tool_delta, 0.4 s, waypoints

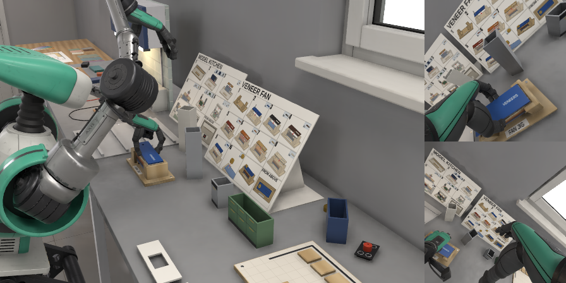R -173 280 1286, 0 100 0, 90 0 44, 96, tips 15 -12 123, 21 106 124, 4 106 125, -13 107 122, -28 104 102. L -216 618 1423, -5 100 7, -91 -1 -42, 44, tips 15 -17 124, 23 -76 125, 6 -76 125, -10 -43 56, -22 -42 51. Base. Camera 685, -1 38 92, 100 1 0

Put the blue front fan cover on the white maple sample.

R500500500 L500500503501504499485t503472493i499514497m500514496r501500500l500500500 B500500500
